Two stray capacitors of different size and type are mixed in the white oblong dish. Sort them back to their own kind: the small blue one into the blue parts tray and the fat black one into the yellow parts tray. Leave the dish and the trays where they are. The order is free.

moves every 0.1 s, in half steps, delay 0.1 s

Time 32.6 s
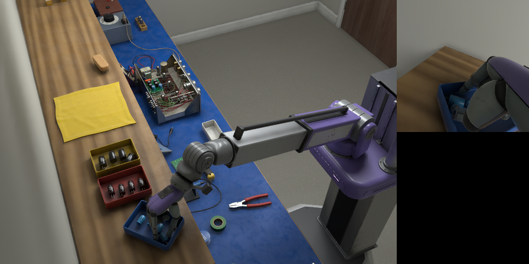C545 R469757406498590456410479462003t516532621i515567623m507532574r492529568l483530559e512729456

Rl500500502
R502490504t499496501
R501478506
R501458506m500500501
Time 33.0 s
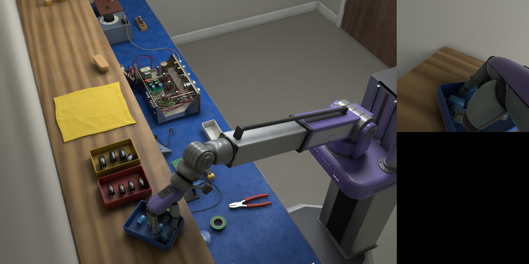C545 R469756406498590456410479462007t515528622i515567623m507533576r492530569l482530561e512728456

R501436508t500501500m500500505r499500503l500500502
R514418517t500498500i500503500m499502507r499500505
R535406534t500494500i500507500m499502507r499500505l501500505
R556410548t500490500i500510500m499502506r500502505l500502507
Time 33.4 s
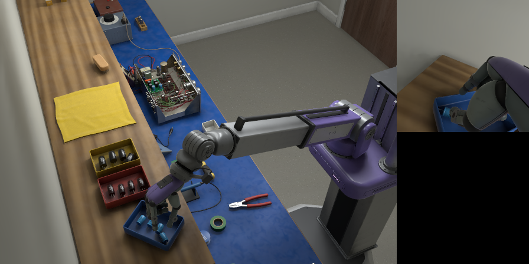C545 R470745408498590456410479463009t515527622i515568623m506534581r492529573l482530563e512720457

R564426555t500489500i500511500m500501503r500501503l500501504
R561446552t500489500i500511500m500501502r500501502l500501503
R551464545t500491500i500508500l500501502
R536480532i500505500l500501502
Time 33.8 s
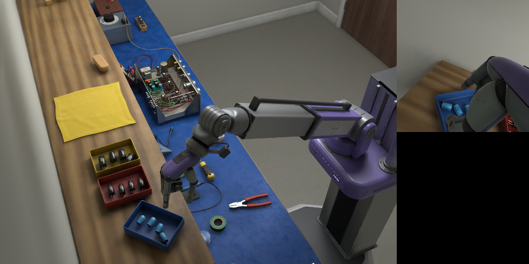C545 R482732418497590456410479463032t515512622i515583623m506536586r492531578l482532569e524707466

R519490518m500500501l500501502
hold
hold
hold
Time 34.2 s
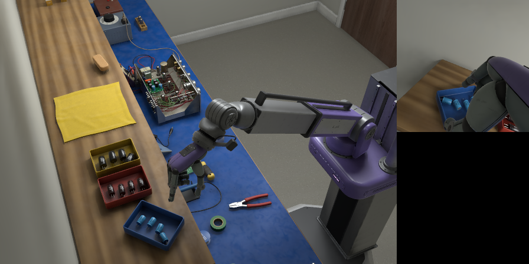C545 R484731420498590456410479463035t515510622i515585623m506536587r491531578l482532570e526706468

hold
hold
hold
hold
